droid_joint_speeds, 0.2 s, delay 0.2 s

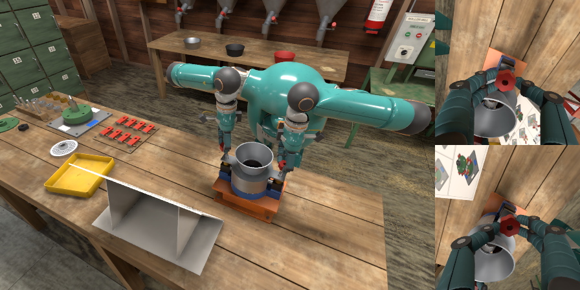R joints 131 57 -70 92 110 -105 -144, 498 -102 221, 0 -1 -100, -85 -53 1, 24, tips 0 -19 144, 12 23 146, -12 22 146. L joints 135 58 -76 92 -67 101 87, 497 100 219, 0 0 -100, 94 34 0, 24, tips 0 19 144, 12 -23 146, -12 -22 146. Torso joints 372. Base. Camera 1025 134 726, -68 -34 -66, -44 90 -1

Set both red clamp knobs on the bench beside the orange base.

[-0.11, 0.29, -0.10, 0.01, -0.06, 0.07, 0.79, 0.92, 0.000, 0.000, 0.000, 0.000, 0.000, 0.000, 0.000, 0.000, 0.000, -0.25, 0.28, -0.05, 0.00, -0.18, -0.10, -1.13, 0.93, 0.000, 0.000, 0.000, 0.000, 0.000, 0.000, 0.000, 0.000, 0.000, 0.003, 0.000, 0.000, 0.00]
